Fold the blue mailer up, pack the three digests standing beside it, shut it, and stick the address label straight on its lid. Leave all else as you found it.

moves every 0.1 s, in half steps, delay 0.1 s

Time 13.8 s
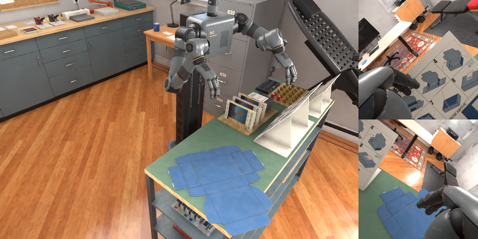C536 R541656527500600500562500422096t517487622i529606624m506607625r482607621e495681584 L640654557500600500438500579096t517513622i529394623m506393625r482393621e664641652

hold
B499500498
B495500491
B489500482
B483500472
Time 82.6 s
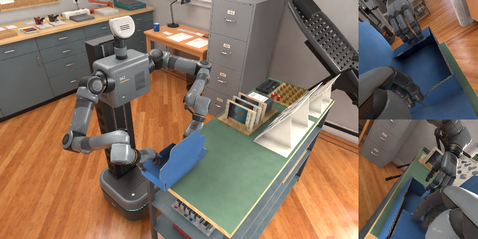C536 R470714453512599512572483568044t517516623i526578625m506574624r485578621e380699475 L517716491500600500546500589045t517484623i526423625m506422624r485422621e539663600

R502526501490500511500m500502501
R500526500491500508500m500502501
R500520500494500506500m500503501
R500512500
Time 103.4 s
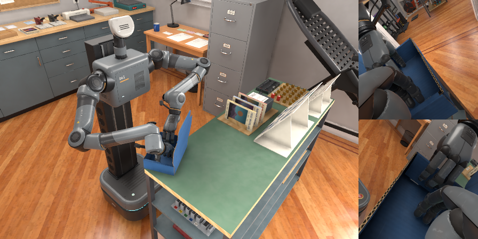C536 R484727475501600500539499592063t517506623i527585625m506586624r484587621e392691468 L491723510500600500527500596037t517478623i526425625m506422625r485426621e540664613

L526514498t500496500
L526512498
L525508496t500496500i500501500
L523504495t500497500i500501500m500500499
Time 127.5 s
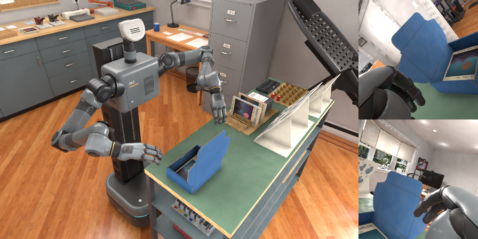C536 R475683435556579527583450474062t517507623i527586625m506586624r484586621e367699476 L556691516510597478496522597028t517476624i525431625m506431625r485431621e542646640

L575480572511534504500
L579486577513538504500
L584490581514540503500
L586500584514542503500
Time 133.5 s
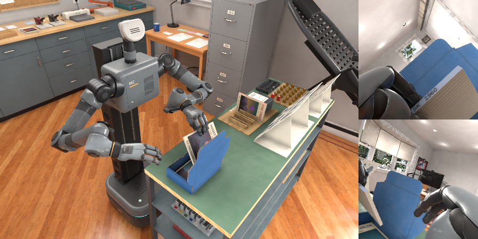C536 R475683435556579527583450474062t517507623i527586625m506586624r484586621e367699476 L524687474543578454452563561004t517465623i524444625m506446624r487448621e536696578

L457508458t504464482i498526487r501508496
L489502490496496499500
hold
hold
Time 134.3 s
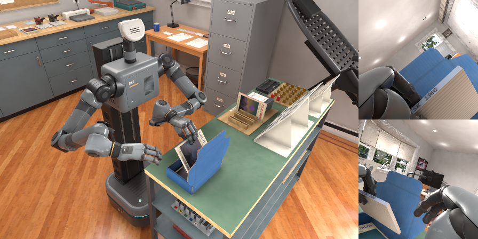C536 R475683435556579527583450474062t517507623i527586625m506586624r484586621e367699476 L516689466549574455446567551004t517465623i524444625m506446624r487448621e531697569

hold
hold
hold
L501526498496504488500
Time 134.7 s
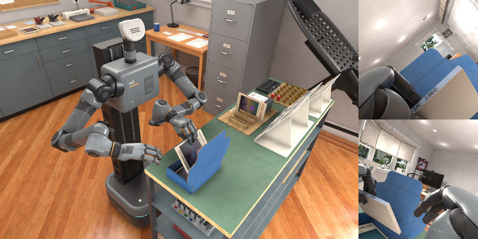C536 R475683435556579527583450474062t517507623i527586625m506586624r484586621e367699476 L516688466549575455446567551004t517465623i524444625m506446624r487448621e531697569

L503552497491508478500
L503564497490510473500
L503560497489508475500e512500521
L504554495492506480500
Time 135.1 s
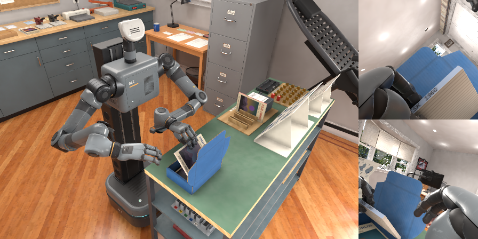C536 R475683435556579527583450474062t517507623i527586625m506586624r484586621e367699476 L517697465556565449457576550004t517465623i524444625m506446624r487448621e532699574

L504544495494504485500
L503536497494502492500m500508496
L503528497495502496500
L503516499
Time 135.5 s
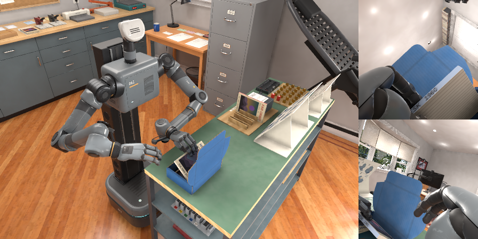C536 R475683435556579527583450474062t517507623i527586625m506586624r484586621e367699476 L518707464561555444468583546004t517465623i524444625m506446624r487448621e533699576

hold
hold
hold
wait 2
L501498503
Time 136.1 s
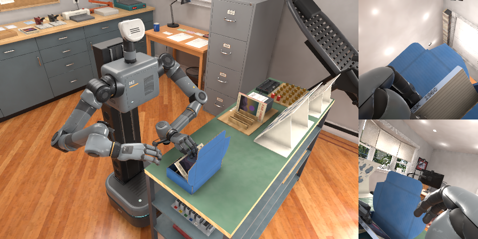C536 R475683435556579527583450474062t517507623i527586625m506586624r484586621e367699476 L518709464561555443469583546004t517465623i524444625m506446624r487448621e533700576

hold
hold
hold
L504502495503498499500t501481494i499514495m500504499r500504498
L506506489505498497500t500499500i500501500m500501500r500501500
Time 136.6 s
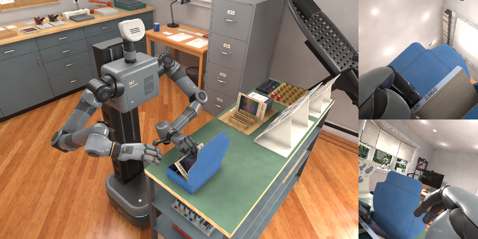C536 R475683435556579527583450474062t517507623i527586625m506586624r484586621e367699476 L519709464561555443469583546004t517465623i524444625m506446624r487448621e533700576

L505504491t500501500i500499500m500499500r500499500
L501500498501500503500t500501499i500498499m500498499r500498500
L499504502504496514500t500501499i500498499m500497499r500497500
L499508502509492524500t500501500i500497500m500497500r500496500e489508494
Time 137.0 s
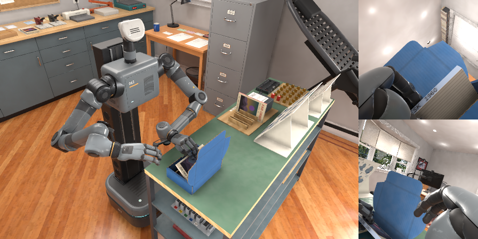C536 R475683435556579527583450474062t517507623i527586625m506586624r484586621e367699476 L519710462561557445467581548008t518468623i524442625m506444624r487447621e532700575

L497510501511492529500t499507500i501490500m500491501r499489500
L497508503511492531500t499511500i501489500m500488501r499491499
L496508505515494530500t499511500m500490500r499491499
L493506508518496527500t500508500r499493500
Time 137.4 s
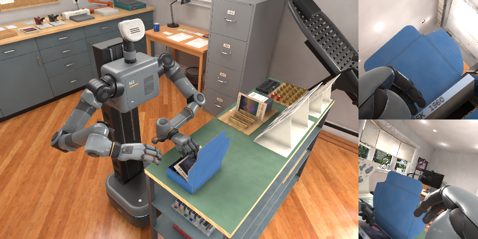C536 R475683435556579527583450474062t517507623i527586625m506586624r484586621e367699476 L518713463548576455446565552030t517478623i525432625m506433625r486436621e529703574

L490502509521498524500
L487492513522500522500e496498488
L489466520519502519500t500499499i500500499e503492491
L496444530516506516500e513488500
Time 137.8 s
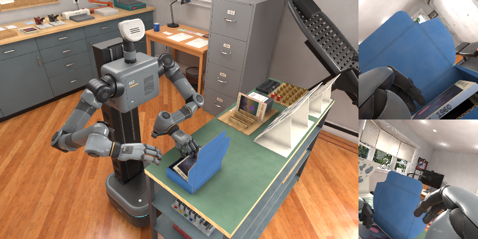C536 R475683435556579527583450474062t517507623i527586625m506586624r484586621e367699476 L516711467534588468436547561035t517482623i526431625m506431624r485431621e528703573

L528448556514518509500t500495500
L564464579512530502500t500495501
L583472591510536501500t500495501
L584474594510536501500e552460640
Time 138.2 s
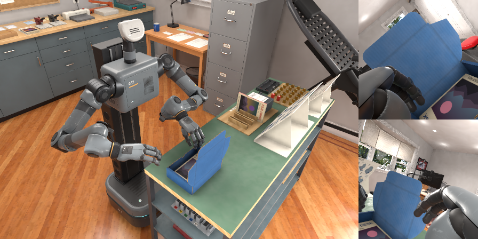C536 R475683435556578527583450474062t517507623i527586625m506586624r484586621e367699476 L524703479526592471445539574031t517478623i526431624m506431624r485431621e535701583

L581474593512536502500e542444643
L577474589513536500500e527430640
L579472590513536500500
L581474593512536502500
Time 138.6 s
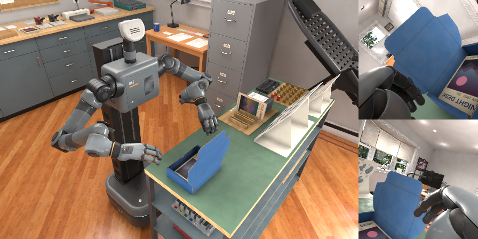C536 R475683435556578527583450474062t517507623i527586625m506586624r484586621e367699476 L541697499518595474468531589029t517476624i526431624m506431624r485431621e544690615

L581476593512536502500
L583476591512536502500
L582474589511536504500e476400570
L582474589511536504500e477438543
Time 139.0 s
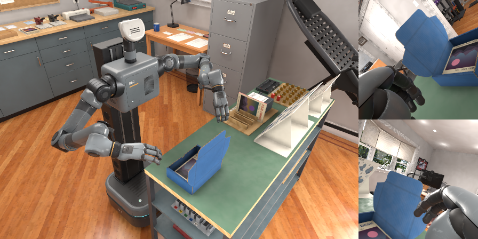C536 R475683435556579527583450474062t517507623i527586625m506586624r484586621e367700476 L560691522509597479497522598029t517476624i526431624m506431624r485431621e540662643

Re500496500 L584476589512536502500e486476523
L583482591512536502500
L583492591512538502500
L584496589512538502500
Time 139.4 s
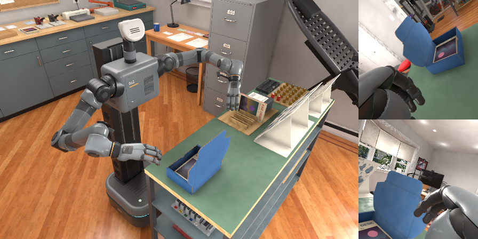C536 R475683435556579527583450474062t517507623i527586625m506586624r484586621e367699477 L575686539505598483521515597029t517476624i526431624m506431624r485431621e538659646

L583506591514538503500
L585512592515538501500
L586518590515536501500
L586520590516538501500
